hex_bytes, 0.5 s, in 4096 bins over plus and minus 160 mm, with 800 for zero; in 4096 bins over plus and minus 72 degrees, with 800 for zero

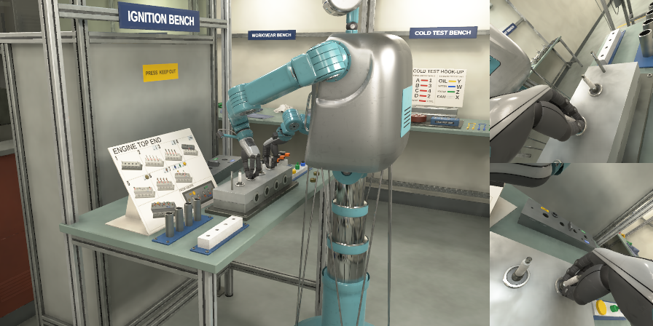R 108 467 1788, 0 100 0, -58 0 82, 1, tips 13 38 124, 24 59 125, 6 50 124. L 22 466 1638, 1 100 0, -55 1 83, 2, tips 23 -38 123, 24 -55 125, 5 -56 125. Base. Camera 572, 0 25 97, 100 0 0

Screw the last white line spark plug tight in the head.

800800800800800800EE37AD7458348118798247FF8267FF7FC8027FA7F9804805EE088689583381B7938267F7799828800800800
